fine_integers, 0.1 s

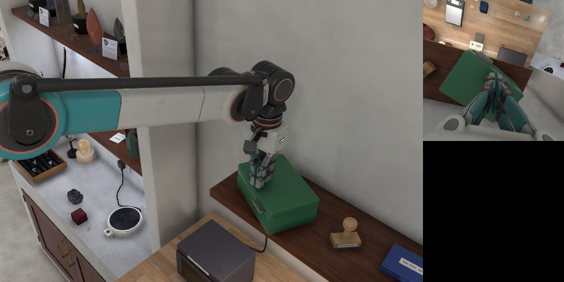R 815 43 103, 0 0 -100, -25 97 0, 2. Camera 310 -521 767, 43 67 -60, 84 -54 1
81526,4316,10276,-3966,31136,68,163

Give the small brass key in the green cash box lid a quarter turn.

81550,4292,10026,-10476,29611,65,0
